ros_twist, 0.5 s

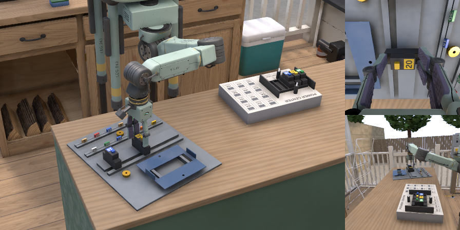R 686 -249 934, 0 0 -100, -96 -26 0, 57. Base. Camera 2031 -745 2005, -75 34 -56, 41 91 2

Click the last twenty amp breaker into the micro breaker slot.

twist: {linear: {x: 0.000, y: 0.000, z: 0.000}, angular: {x: 0.00, y: 0.00, z: 0.00}}
gripper: {position: 0.010}
cmd_vel: {linear: {x: 0.000, y: 0.000}, angular: {z: 0.000}}
